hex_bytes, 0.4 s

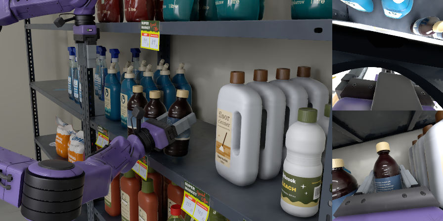R 48 245 976, 77 -35 53, 57 0 -82, 63. L -266 121 1214, 0 100 0, 52 0 -85, 94. Camera 371, 0 23 97, 100 0 0

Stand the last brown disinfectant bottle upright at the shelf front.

81E80977F7A88F77C56D3800800800800800800000
